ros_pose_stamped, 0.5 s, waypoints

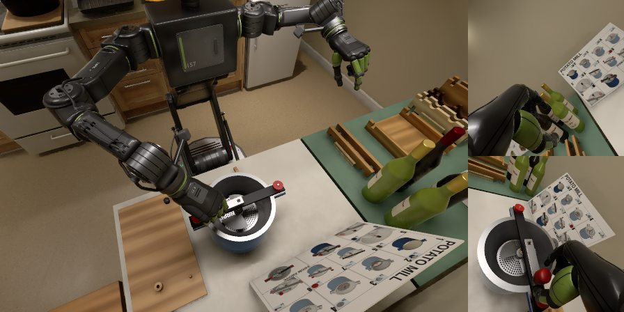R 613 -174 199, -5 1 -100, 70 71 -3, 28, tips 15 17 124, 15 76 126, 6 44 74, -10 41 64, -22 39 58. L 475 323 339, 45 11 -89, -89 3 -45, 31, tips 15 -15 124, 16 -78 126, 6 -43 74, -10 -40 66, -21 -39 60. Base. Camera 849 -214 759, -53 24 -81, 41 91 0
right_pose: {position: {x: 0.6134, y: -0.1739, z: 0.1988}, orientation: {x: -0.379, y: -0.925, z: 0.003, w: 0.026}}
right_gripper: {position: 0.0277}
right_thumb: {thumb_x: 0.0154, thumb_y: 0.0172, thumb_z: 0.1242}
right_index: {index_x: 0.0151, index_y: 0.0764, index_z: 0.1256}
right_middle: {middle_x: 0.0065, middle_y: 0.0435, middle_z: 0.0736}
right_ring: {ring_x: -0.0098, ring_y: 0.0409, ring_z: 0.0643}
right_little: {little_x: -0.0217, little_y: 0.0393, little_z: 0.0579}
left_pose: {position: {x: 0.4753, y: 0.3234, z: 0.3388}, orientation: {x: -0.686, y: 0.688, z: -0.124, w: 0.202}}
left_gripper: {position: 0.0312}
left_thumb: {thumb_x: 0.0149, thumb_y: -0.0146, thumb_z: 0.1243}
left_index: {index_x: 0.0155, index_y: -0.0785, index_z: 0.1255}
left_middle: {middle_x: 0.0058, middle_y: -0.0431, middle_z: 0.0737}
left_ring: {ring_x: -0.0098, ring_y: -0.0404, ring_z: 0.0661}
left_little: {little_x: -0.0214, little_y: -0.0389, little_z: 0.0596}
base: {forward: 0.0000, left: 0.0000, turn_left: 0.000}

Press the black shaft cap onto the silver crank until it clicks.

right_pose: {position: {x: 0.5765, y: -0.1996, z: 0.2349}, orientation: {x: -0.404, y: -0.913, z: -0.029, w: -0.055}}
right_gripper: {position: 0.0276}
right_thumb: {thumb_x: 0.0154, thumb_y: 0.0174, thumb_z: 0.1243}
right_index: {index_x: 0.0150, index_y: 0.0763, index_z: 0.1256}
right_middle: {middle_x: 0.0059, middle_y: 0.0436, middle_z: 0.0733}
right_ring: {ring_x: -0.0098, ring_y: 0.0399, ring_z: 0.0660}
right_little: {little_x: -0.0207, little_y: 0.0393, little_z: 0.0596}
left_pose: {position: {x: 0.4749, y: 0.3238, z: 0.3388}, orientation: {x: -0.685, y: 0.688, z: -0.125, w: 0.202}}
left_gripper: {position: 0.0314}
left_thumb: {thumb_x: 0.0151, thumb_y: -0.0152, thumb_z: 0.1243}
left_index: {index_x: 0.0155, index_y: -0.0780, index_z: 0.1255}
left_middle: {middle_x: 0.0057, middle_y: -0.0431, middle_z: 0.0738}
left_ring: {ring_x: -0.0099, ring_y: -0.0406, ring_z: 0.0659}
left_little: {little_x: -0.0211, little_y: -0.0393, little_z: 0.0593}
